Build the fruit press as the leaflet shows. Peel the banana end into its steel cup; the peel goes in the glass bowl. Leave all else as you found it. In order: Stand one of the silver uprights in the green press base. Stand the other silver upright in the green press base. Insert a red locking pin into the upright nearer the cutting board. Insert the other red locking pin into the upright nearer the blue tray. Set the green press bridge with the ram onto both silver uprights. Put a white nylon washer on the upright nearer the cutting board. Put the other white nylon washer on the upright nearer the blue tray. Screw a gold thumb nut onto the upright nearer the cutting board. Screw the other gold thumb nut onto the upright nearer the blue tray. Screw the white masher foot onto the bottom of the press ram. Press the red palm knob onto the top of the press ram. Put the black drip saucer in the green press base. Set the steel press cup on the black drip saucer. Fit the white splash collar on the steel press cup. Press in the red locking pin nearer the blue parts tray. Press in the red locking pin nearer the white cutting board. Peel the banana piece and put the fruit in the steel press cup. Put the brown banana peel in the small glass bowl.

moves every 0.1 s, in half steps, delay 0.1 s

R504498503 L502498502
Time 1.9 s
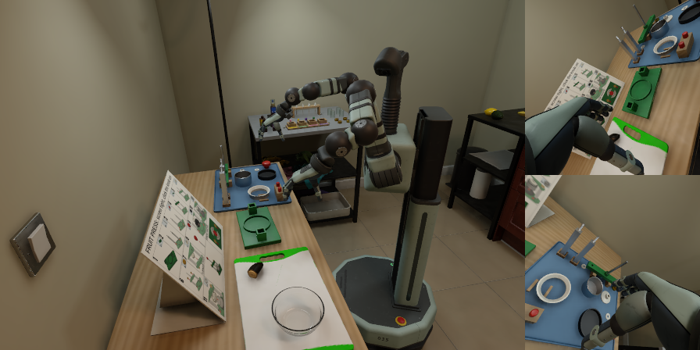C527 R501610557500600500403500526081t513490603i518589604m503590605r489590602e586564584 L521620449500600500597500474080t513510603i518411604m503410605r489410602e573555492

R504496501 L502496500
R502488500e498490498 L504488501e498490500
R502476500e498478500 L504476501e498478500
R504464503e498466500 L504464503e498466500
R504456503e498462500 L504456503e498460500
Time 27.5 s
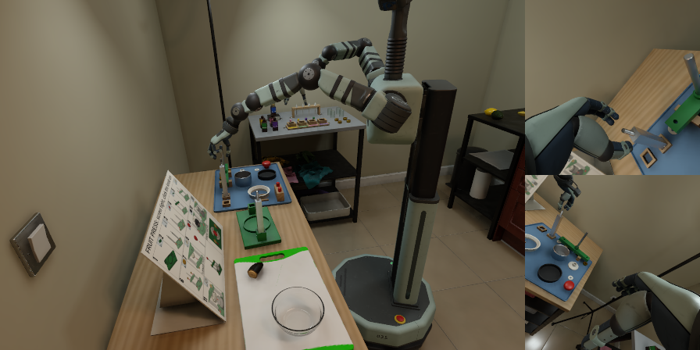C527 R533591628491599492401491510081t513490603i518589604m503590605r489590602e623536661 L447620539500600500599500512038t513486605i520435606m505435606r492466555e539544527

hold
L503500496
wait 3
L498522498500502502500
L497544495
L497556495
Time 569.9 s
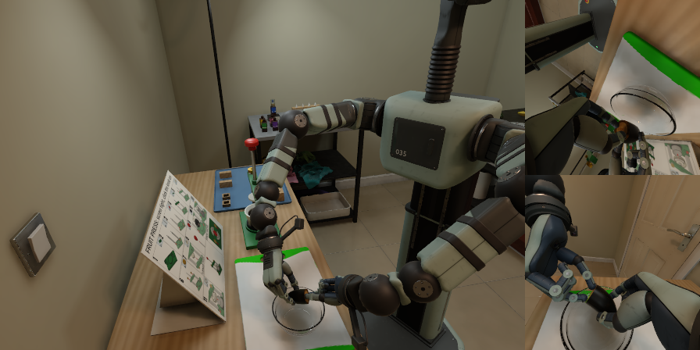C527 R507645380553582477459501409013t511522605i512557606m506537553r492537547e518568469 L517644377412536532453445431000t513469603i513449604m506463560r492466554e603567357

Lt500499500i500501500m500500497
Lr500499498
hold
hold
Li500501500
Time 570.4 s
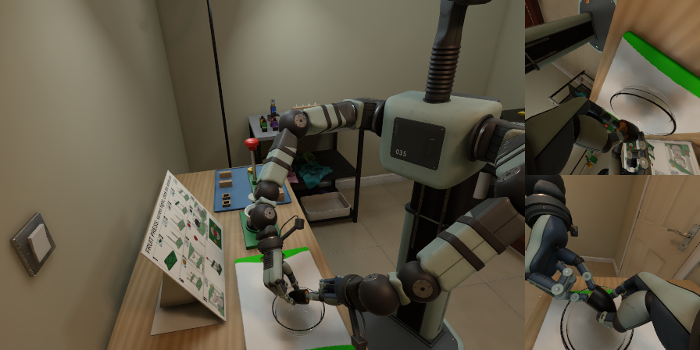C527 R507645380553582477459501409013t511522605i512557606m506537553r492537547e518568469 L517644377412536532453445431000t513468603i513450604m506463558r492465551e603567357

hold
Lt500499500
hold
hold
hold
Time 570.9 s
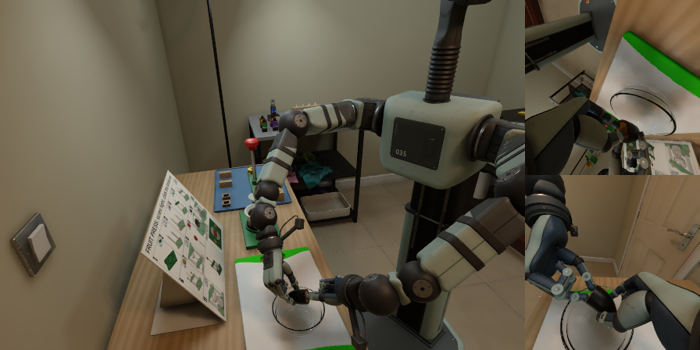C527 R507645380553582477459501409013t511522605i512557606m506537553r492537547e518568469 L517644377412536532453445431000t513468603i513450605m506463558r492465551e603567357

Lt499500500i500499500m500500501
Lt500501500r500500501
hold
Lm499500501
Lt500498500i500502500
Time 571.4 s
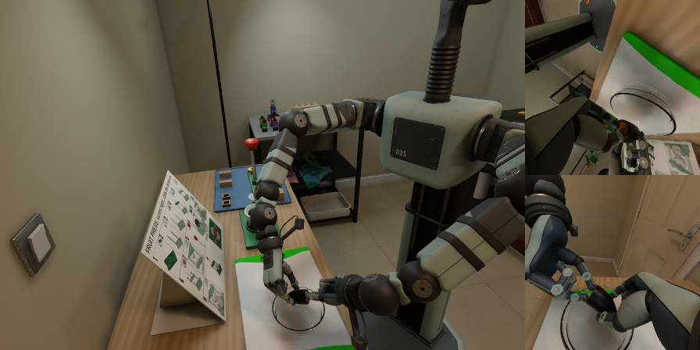C527 R507645380553582477459501409013t511522605i512557606m506537553r492537547e518568469 L517644377412536532453445431000t513468603i513450604m506463559r492465552e603567357

hold
Lm500500499r500500499
Lt500499500i500501500
hold
Lt500501500
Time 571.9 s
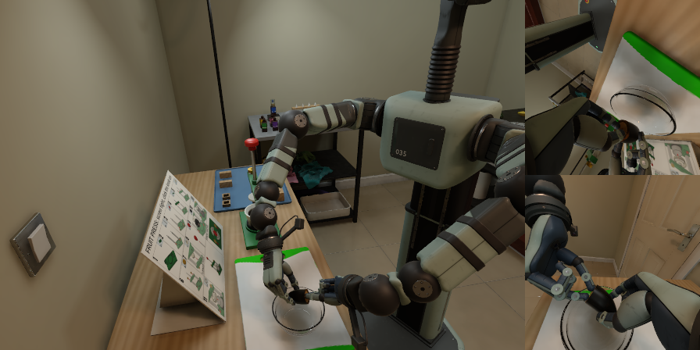C527 R507645380553582477459501409013t511522605i512557606m506537553r492537547e518568469 L517644377412536532453445431000t513467604i513451605m505463558r492465551e603567357

Lm500500501r500500501
Li500499500
Lm500500502r500501502
hold
hold
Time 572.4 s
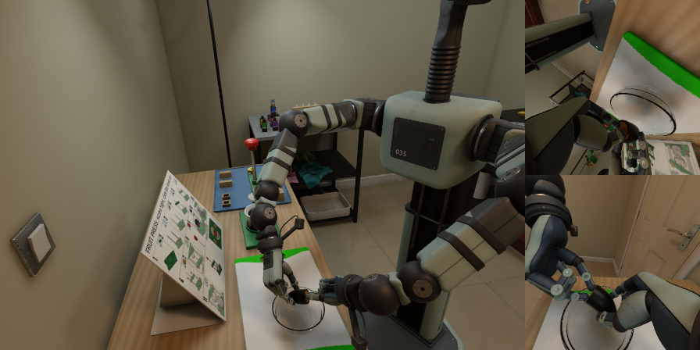C527 R507645380553582477459501409013t511522605i512557606m506537553r492537547e518568469 L517644377412536532453445431000t513468603i513450605m505463560r492466553e603567357

hold
hold
hold
hold
hold
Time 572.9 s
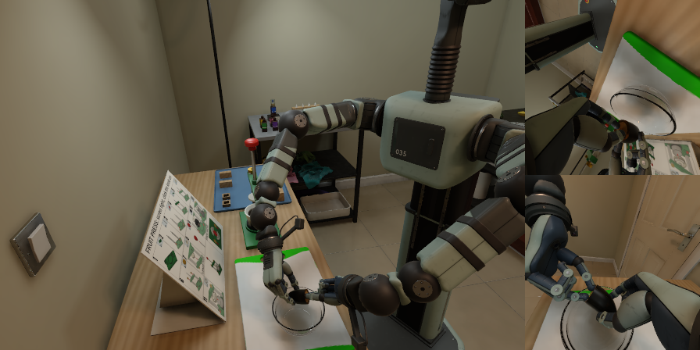C527 R507645380553582477459501409013t511522605i512557606m506537553r492537547e518568469 L517644377412536532453445431000t513468603i513450605m505463560r492466553e603567357

Lm500500501
Li500501500
Lt500498500i500502500m500500499
Lm500500498r500499499
Lr500499498
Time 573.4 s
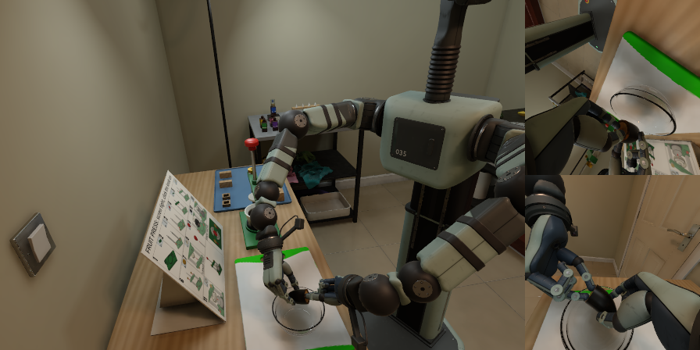C527 R507645380553582477459501409013t511522605i512557606m506537553r492537547e518568469 L517644377412536532453445431000t513467604i513451605m505463560r492466553e603567357

Li500502499m500500498
Lt500498499
Lr500500499
hold
Lt500499500
